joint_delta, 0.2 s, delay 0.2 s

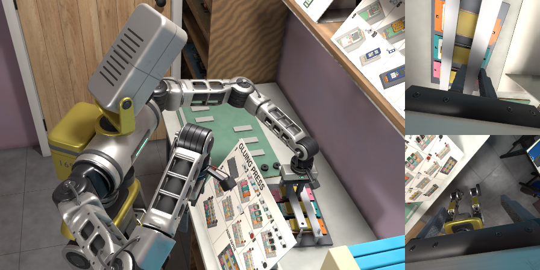R joints 108 41 -64 117 -59 115 -94, 307 -150 419, 0 0 -100, 0 -100 0, 110. L joints 80 40 -93 71 -94 79 -33, 536 267 109, -1 0 -100, -91 -42 1, 25. Torso joints 461. Base. Camera 492 -769 1211, -20 72 -66, 95 31 5

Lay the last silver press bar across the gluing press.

L488484500476496485489491 B500500500
